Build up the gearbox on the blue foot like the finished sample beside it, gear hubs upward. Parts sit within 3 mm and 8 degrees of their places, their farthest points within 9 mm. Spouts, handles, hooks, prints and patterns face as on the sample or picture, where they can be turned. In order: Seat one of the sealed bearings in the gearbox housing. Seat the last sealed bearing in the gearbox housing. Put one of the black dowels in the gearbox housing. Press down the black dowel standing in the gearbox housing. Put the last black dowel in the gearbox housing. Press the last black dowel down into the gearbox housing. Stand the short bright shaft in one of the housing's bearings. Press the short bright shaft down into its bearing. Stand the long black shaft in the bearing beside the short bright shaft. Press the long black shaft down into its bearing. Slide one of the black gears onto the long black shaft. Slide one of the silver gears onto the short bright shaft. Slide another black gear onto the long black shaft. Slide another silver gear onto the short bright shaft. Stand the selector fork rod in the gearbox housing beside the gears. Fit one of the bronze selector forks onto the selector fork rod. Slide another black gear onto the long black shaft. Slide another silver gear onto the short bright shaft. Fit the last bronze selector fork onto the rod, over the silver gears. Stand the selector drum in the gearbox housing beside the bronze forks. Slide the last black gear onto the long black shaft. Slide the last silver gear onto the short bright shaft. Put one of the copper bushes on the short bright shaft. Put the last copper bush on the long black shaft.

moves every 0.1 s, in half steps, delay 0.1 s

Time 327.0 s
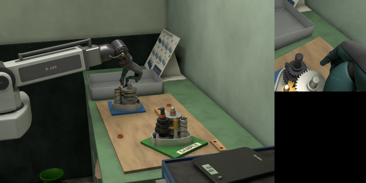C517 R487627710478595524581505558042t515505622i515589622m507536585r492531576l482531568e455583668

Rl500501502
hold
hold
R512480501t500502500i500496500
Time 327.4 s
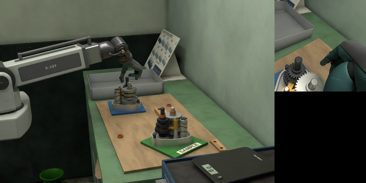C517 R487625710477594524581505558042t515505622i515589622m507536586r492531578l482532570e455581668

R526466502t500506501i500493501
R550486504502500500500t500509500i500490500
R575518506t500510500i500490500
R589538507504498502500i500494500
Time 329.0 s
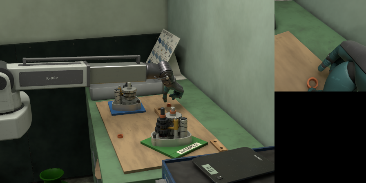C517 R536655715476593528580503560020t515520622i515574623m506536587r491532578l482532570e505607673

hold
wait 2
R502512502
R500526504
R500532502
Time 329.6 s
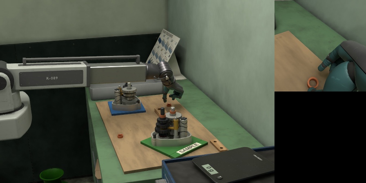C517 R536656716476593528580503560019t515521622i515574623m506536587r491532578l481532570e505608674

R500530500
R502518498
hold
R502504498500500502500
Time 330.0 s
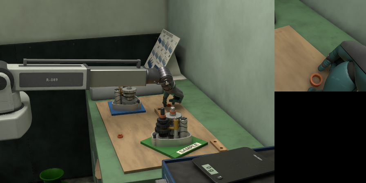C517 R535661716476593528580503560019t515520622i515574623m506536587r491532578l481532570e505612674

Rt499500500
hold
R500504498500500500500t499502500
Rt500506500i500497500
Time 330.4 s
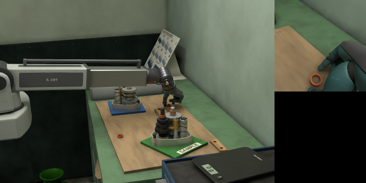C517 R536661716475593528580503560019t515520622i515574623m506536587r491532578l481532570e505613674

Rt500509500i500493500
Rt499512500i500489500
R502504500t499512499i500490499
Rt499508498i500497500m500500499l501500500
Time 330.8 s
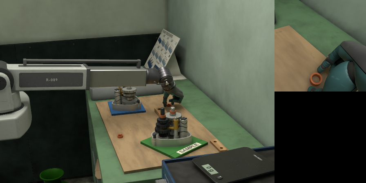C517 R535661716475593528580503560014t516523623i515568623m506536587r491532578l481532570e505612674

Rt500513496i501493499m500498496r500499496l501500497
Rt500514495i501492498l502499496
Rm501498496r501499496
Rt500512497i501491498m501498496r500499496l502500496
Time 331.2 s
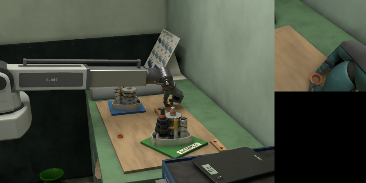C517 R535661716475593528580503560005t516529622i516563622m506535584r491531576l482532568e505613674

Rm501498496r500499496l502500496
Rm500498496r500499496
Rm500499496r500499496l501499496
R502500500m500499496r500499496l500499496
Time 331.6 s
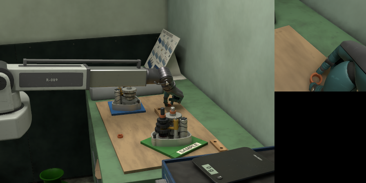C517 R535661716475593528580503560003t516529622i516563622m507533580r492530572l483531563e505613674

R500484498m500499496r500499496
R494466496t500509497i501492498m500499496r500499496l500500497
R477458494t500505499i501494499m500500497r500500496
R461456491t500504499i500495499m500501499r500501498l501501501
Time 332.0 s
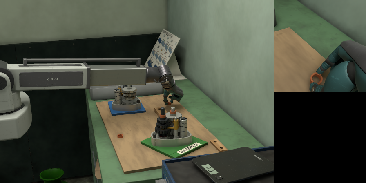C517 R535658716475593528580503560003t515530622i515564622m507532575r492529568l483530559e504610674

R443452486i501495499m500501501r500501500l501501504
R429444483t501505499m500501502r500501501
R420440480m500501502r500500501l500500504
R420440480t501507498i501494499l500500502
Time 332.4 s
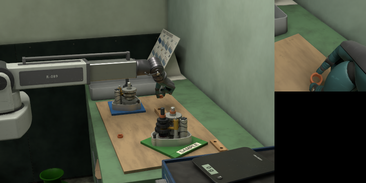C517 R523647714476593528580503559004t515529622i516564622m507533575r492529568l483531560e492600671

R420440482t501508498i501493499m500500499r500500498l500500501
R420440482t501509497i501491498m500500498r500500496l501500499
R422442482t501510497i501490498m500499496l501500498
R427444483i501489498m500499496r500500496l501500497
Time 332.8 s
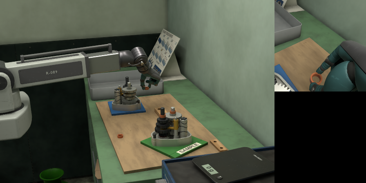C517 R505634710476593528581503559004t516530622i516564623m507533575r492529568l483531561e474589667

R443456486t501511497r500500496
R459468489m500500497
R479484494i501491498
Rt501510497i501493498r499500498
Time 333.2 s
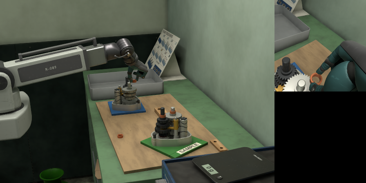C517 R491624707476593528580503559003t515529622i516563622m507532571r493529565l483531557e461581663

Rt501507498i500496499m500500501r499500499l500500501
Rt501505499i500497500m500500504r499500501l500500503
R500500500m500500505r499500502l500500504
R488500507500500504500m500501505r500500503l501500505
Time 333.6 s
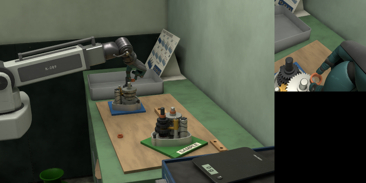C517 R491624706475593528580503560004t516529622i516564622m507533571r492529565l483531558e460581663

R477502514
R481510513500500504500
R488518507
R498522502m500500502r499500500l500501502
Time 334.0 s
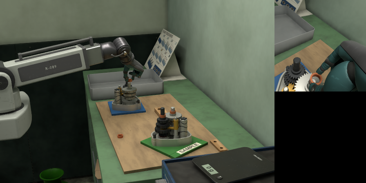C517 R487625709473592528580505560005t516529622i515564622m507533576r492529569l483531561e458581665

R502524500
R504526498
R504526498
R502516498
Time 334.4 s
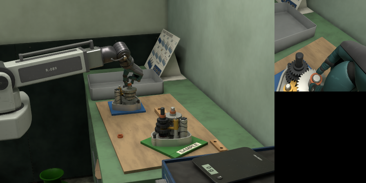C517 R486630709473592528580505560005t516529623i516564622m507533578r491529570l482531562e458586665

R502506498
hold
hold
Rt500503499i500498500
